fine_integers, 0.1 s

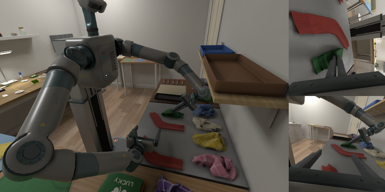R 409 -173 832, 0 98 -21, 100 0 0, 127. L 529 101 801, -74 5 -67, -67 5 74, 6. Camera 591 -769 1377, -27 85 -46, 96 28 -5
40943,-17252,83189,-13571,-13651,-11049,12708,52925,10054,80110,16751,-17969,-7994,563

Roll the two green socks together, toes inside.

40949,-17261,83184,-13574,-13652,-11047,12708,53066,9996,80127,17311,-18486,-7302,2063
